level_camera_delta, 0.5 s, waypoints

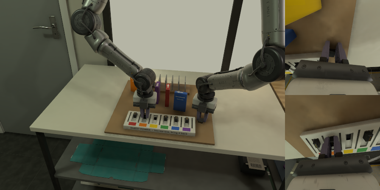R 5 643 851, 0 100 0, 98 0 -17, 11. L 263 669 855, 0 100 0, 89 0 -45, 19. Base. Camera 692, -1 54 84, 100 1 0

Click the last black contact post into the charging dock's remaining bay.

R500510500500500500489 L500500500500500500481 B500500500
